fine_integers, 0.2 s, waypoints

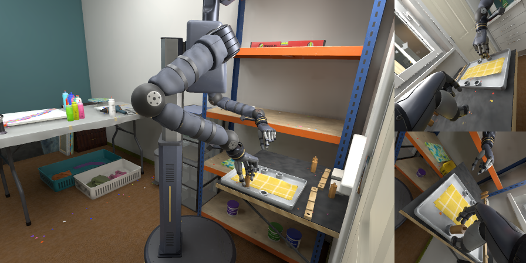R 205 -247 47, 23 -16 -96, 65 76 3, 38, tips 15 20 124, 23 73 125, 6 73 126, -10 41 62, -21 39 57. L 367 14 90, 1 -44 -90, -4 90 -44, 21, tips 15 -22 124, 15 -72 125, 7 -43 74, -10 -40 66, -21 -39 60. Base. Camera -49 -1012 482, 6 95 -29, 100 -5 4
20490,-24710,4673,10001,26866,-1054,3752,1523,2035,12432,2346,7267,12512,629,7306,12561,-962,4093,6216,-2129,3933,5651,36669,1380,9018,-605,30557,-7006,2098,1457,-2162,12399,1475,-7185,12536,658,-4336,7402,-1020,-4035,6573,-2116,-3894,5951,0,0,0

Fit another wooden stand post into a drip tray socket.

20496,-24714,5664,9986,26817,-1099,3850,1534,2014,12434,2342,7280,12509,626,7401,12559,-970,4099,6332,-2128,3933,5851,36681,1408,9042,-411,30546,-6961,2064,1454,-2172,12400,1448,-7198,12508,654,-4356,7416,-1026,-4124,6566,-2081,-3900,5962,-16,0,11
